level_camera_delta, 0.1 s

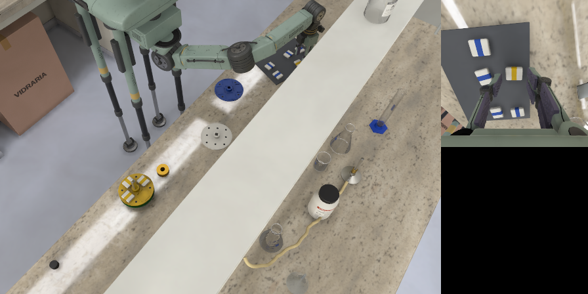R 398 1259 1253, 0 100 0, 50 0 -87, 48. Base. Camera 2219, 2 86 52, 100 -2 0

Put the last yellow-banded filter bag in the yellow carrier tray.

R500511500 B500500500
